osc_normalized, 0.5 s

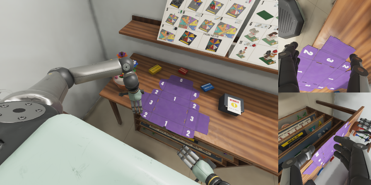R 307 -148 821, 50 61 -61, -1 71 71, 48, tips 0 -34 145, 23 31 146, 0 31 146, -23 31 146. L 474 215 843, 13 -10 -99, 89 44 7, 126, tips 0 76 145, 23 -74 147, 0 -74 147, -23 -74 147. Base. Camera 119 32 1501, 52 26 -81, 44 -90 0

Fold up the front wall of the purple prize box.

[0.001, -0.002, 0.000, 0.000, 0.000, 0.000, 0.21, 0.000, -0.053, 0.013, 0.000, 0.038, 0.006, 0.000, 0.038, 0.006, 0.000, 0.038, 0.006, 0.298, -0.413, -0.013, 0.017, 0.147, 0.785, -1.00, 0.000, 0.000, 0.000, 0.000, 0.000, 0.000, 0.000, 0.000, 0.000, 0.000, 0.000, 0.000, 0.000, 0.000, 0.000]
